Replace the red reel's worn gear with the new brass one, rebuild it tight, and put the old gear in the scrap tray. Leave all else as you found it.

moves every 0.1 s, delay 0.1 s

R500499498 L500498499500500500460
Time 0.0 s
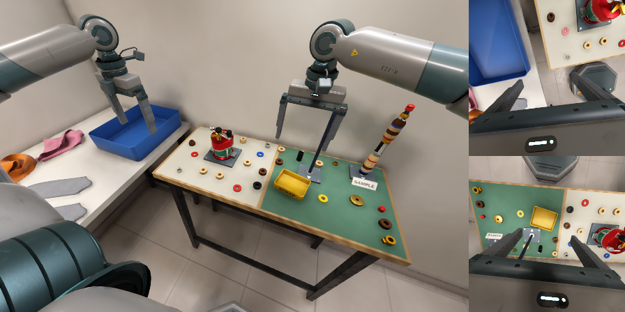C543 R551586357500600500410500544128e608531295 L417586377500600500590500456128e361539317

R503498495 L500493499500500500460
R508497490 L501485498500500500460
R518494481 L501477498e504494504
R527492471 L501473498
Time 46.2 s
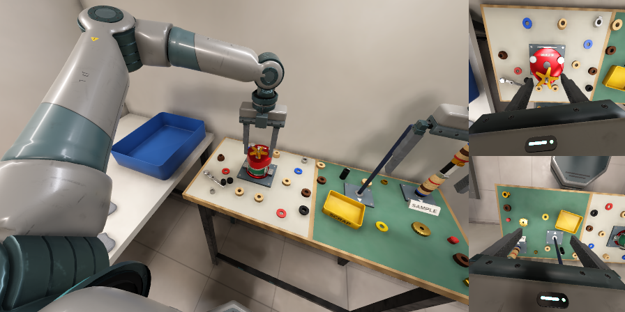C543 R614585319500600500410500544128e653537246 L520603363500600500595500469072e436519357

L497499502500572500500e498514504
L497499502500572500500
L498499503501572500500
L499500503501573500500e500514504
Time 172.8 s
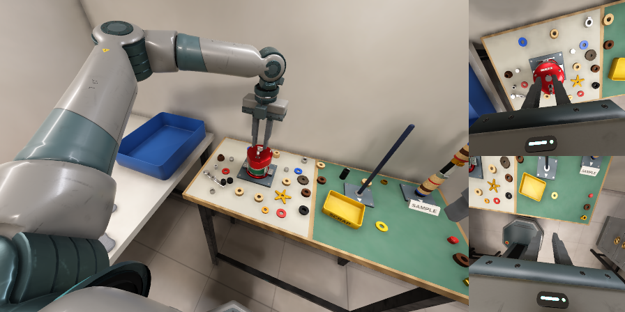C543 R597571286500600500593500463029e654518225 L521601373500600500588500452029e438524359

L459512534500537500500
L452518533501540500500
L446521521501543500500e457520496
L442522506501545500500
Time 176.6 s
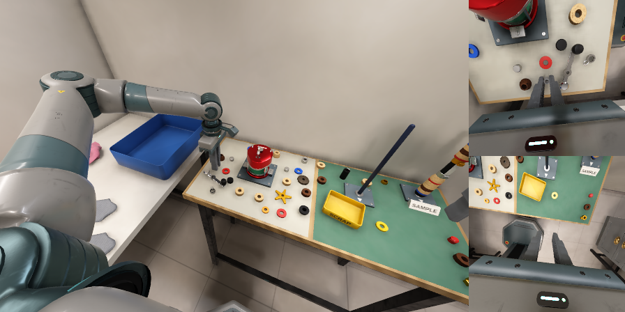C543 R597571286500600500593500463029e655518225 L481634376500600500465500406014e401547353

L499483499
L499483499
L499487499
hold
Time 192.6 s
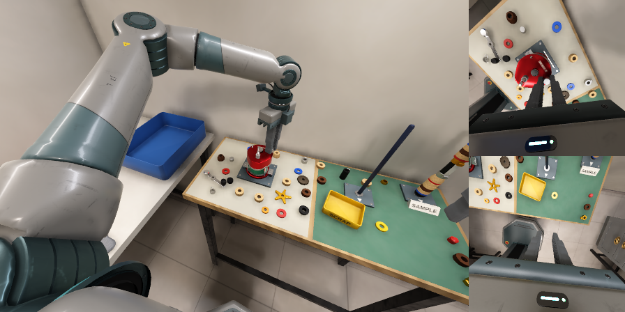C543 R597571286500600500593500463029e654518225 L532607372500600500579500561018e450522359

L499501499500575500500e499514504
L499501499500575500500
L499501499500574500500e501514504
L499501499500573500500
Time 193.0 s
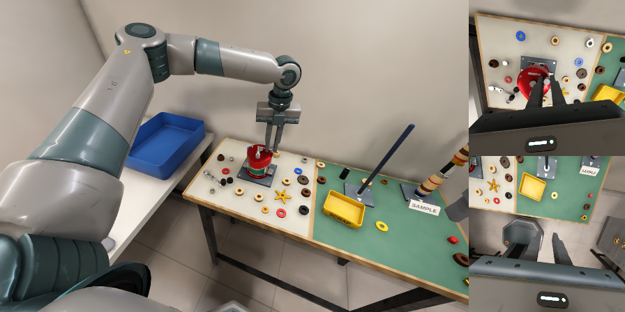C543 R597571285500600500593500463029e654518225 L532607372500600500598500479018e449526360

L499501499500573500500e500512503
L499501499500573500500
L499501499500573500500e501510502
L498501499500573500500
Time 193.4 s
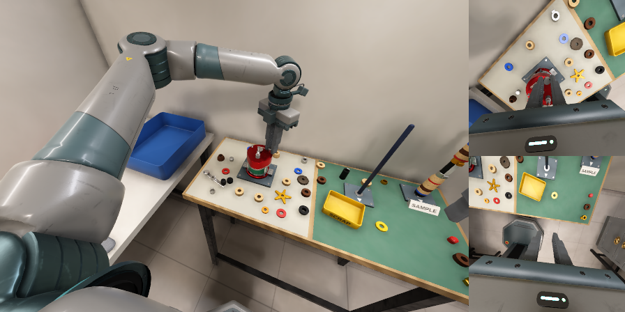C543 R597571285500600500593500463029e654518225 L533607372500600500550500413018e448530361

L498501499500573500500
L498501499500573500500e500510502
L498501499500573500500
L498501500500573500500
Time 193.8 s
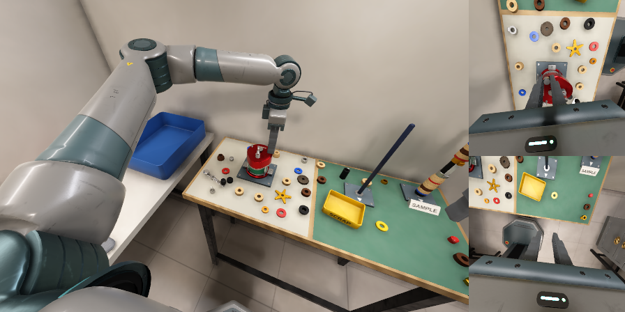C543 R597571285500600500593500463029e654518225 L532607372500600500469500405018e448533362

L498501500500573500500e502510502
L498501500501573500500
L499501500501573500500
L499501500501573500500e503510502
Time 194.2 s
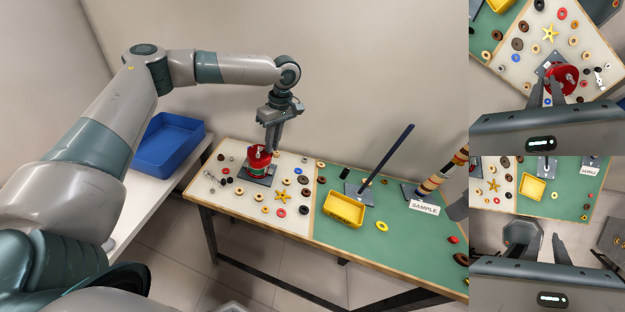C543 R597571286500600500593500463029e654518225 L532607372500600500409500459018e448536363

L499501500500572500500
L499501500500572500500e501506501
L499501500500573500500
L499501500500573500500
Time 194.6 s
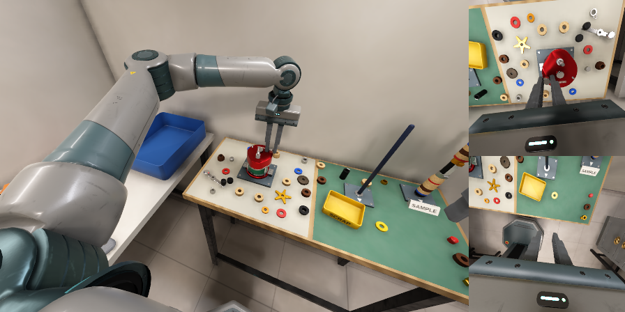C543 R597571286500600500593500463029e654518225 L532607372500600500408500540018e448539363

L499501500500569500500e501508501
L499499500500550500500
L499497500
hold
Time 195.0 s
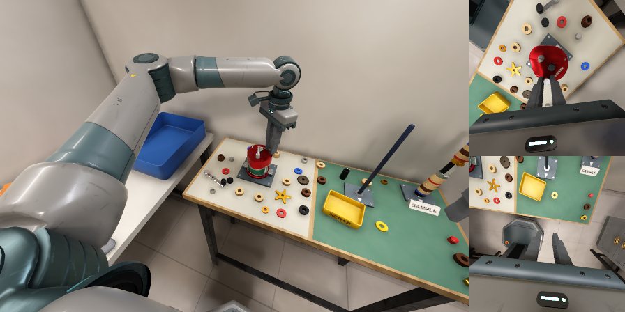C543 R597571286500600500593500463029e654518225 L532607372500600500463500593018e448540363

hold
hold
L500498500501477500510
L500499500501454500508e501495499
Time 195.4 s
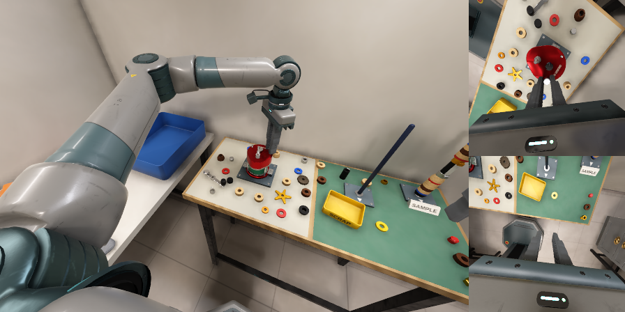C543 R597571285500600500593500463029e654518225 L532607372500600500471500596018e448540363

L499501499500434500500
L499501499500429500500
L499500499500427500500e501494499
L499499499500427500500
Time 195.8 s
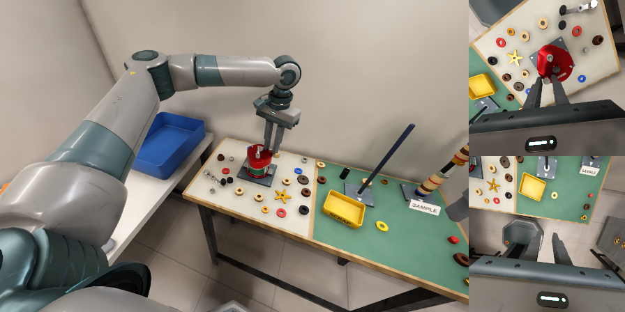C543 R597571285500600500593500463029e654518225 L532607372500600500421500561026e448539363

L499499499500427500500
L499499499500427499500e502493499
L499500499500427500500
L499499499500427500500
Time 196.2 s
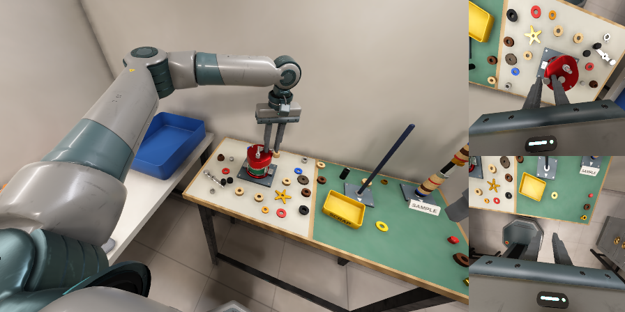C543 R597571285500600500593500463029e654518225 L532607372500600500402500481026e448536363

L499499499500428500500e504494499
L499499500500428500500
L499499500500427500500e503491498
L499499499500427500500
